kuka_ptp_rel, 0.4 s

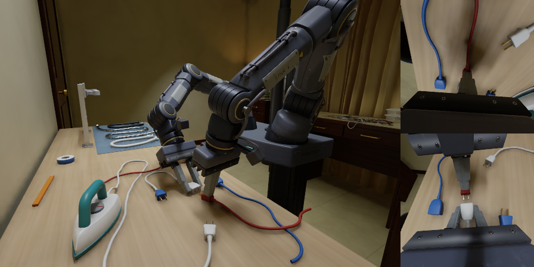R joints -19 82 23 48 -2 50 -77, 540 243 16, -14 63 -77, 98 22 0, 29. L joints 25 41 12 85 -16 51 95, 525 305 30, 5 -26 -97, 98 21 -1, 0. Torso joints 457. Camera 765 700 282, -47 -85 -23, -88 48 0

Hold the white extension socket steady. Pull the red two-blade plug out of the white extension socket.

R: GRIP(0.0)
L: PTP_REL {A1 -0.11, A2 -0.79, A3 0.12, A4 0.23, A5 0.21, A6 0.30, A7 -0.03}
L: GRIP(40.0)
